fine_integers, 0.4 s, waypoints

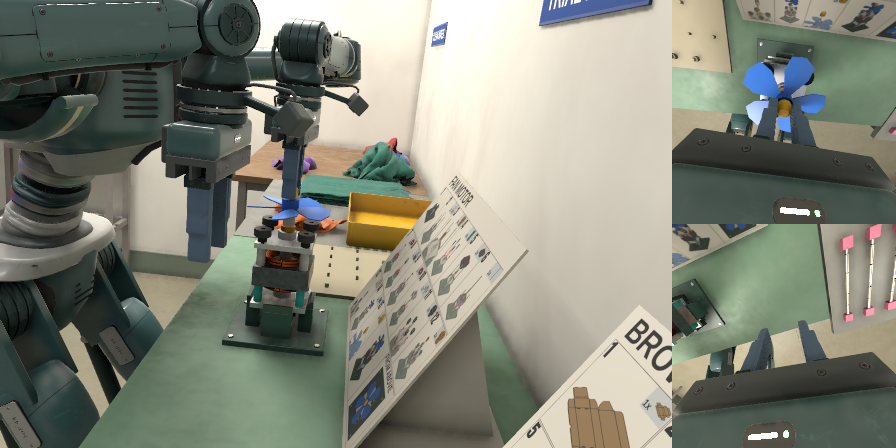R 329 -320 232, 1 0 -100, 1 -100 0, 40. L 347 -19 229, 0 -1 -100, 0 -100 1, 19. Base. Camera 520 -864 421, -12 96 -27, 98 15 11
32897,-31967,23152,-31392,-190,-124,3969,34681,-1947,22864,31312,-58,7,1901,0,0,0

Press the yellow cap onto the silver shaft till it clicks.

32987,-31979,23161,-31394,-157,-140,3969,34772,-1924,22870,31416,-53,-80,3391,-15,-8,0
